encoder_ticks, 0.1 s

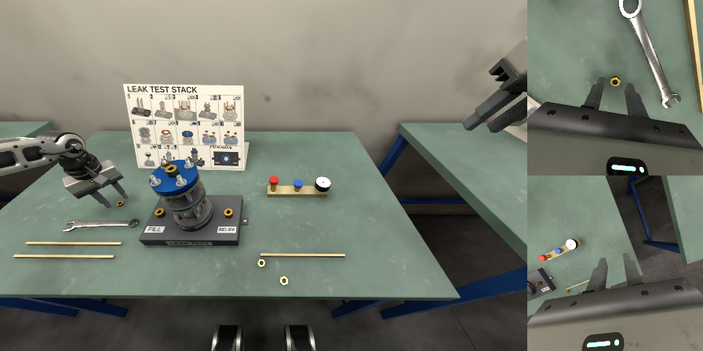R joints 117 78 -87 108 94 -104 -138, 401 -390 1125, 25 -5 -97, -20 -98 0, 29. L joints 88 65 -111 74 -84 68 -127, 455 468 830, -1 0 -100, -71 70 0, 37. Torso joints 407. Base. Head 0 46. Camera 121 0 1282, 70 0 -72, 0 -100 0
3377,2931,1053,3279,3123,861,477,29,3047,2792,780,2893,1091,2817,605,37,407,0,0,2048,2047,2570

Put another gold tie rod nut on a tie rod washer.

3377,2931,1053,3279,3123,861,477,29,3026,2784,779,2882,1092,2794,597,37,407,0,0,2048,2048,2570
